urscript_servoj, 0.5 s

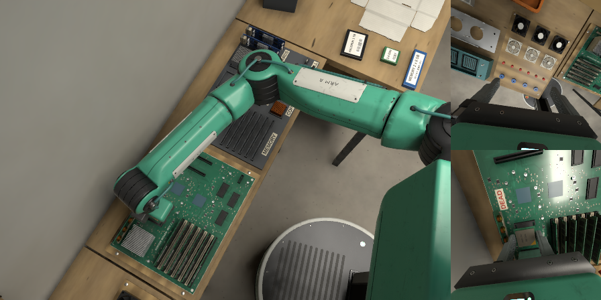R joints 72 18 -81 83 -108 91 -13, 623 -30 44, 0 0 -100, -97 22 0, 44. L joints 92 65 -83 115 95 -98 51, 511 334 224, 0 0 -100, 0 -100 0, 110. Torso joints 635. Base. Camera 399 97 981, 10 -33 -94, -96 -27 0
servoj([1.2536, 0.3138, -1.4161, 1.4547, -1.8812, 1.5847, -0.2306]) # right
rq_move(153) # right
servoj([1.6043, 1.1295, -1.4408, 2.0076, 1.6506, -1.7089, 0.8848]) # left
rq_move(0) # left
set_torso([0.635])
set_base([0.000, 0.000, 0.0000])

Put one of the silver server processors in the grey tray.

servoj([1.2529, 0.5100, -1.3938, 1.6564, -1.8484, 1.6096, -0.2292]) # right
rq_move(176) # right
set_base([0.000, 0.000, -0.0004])
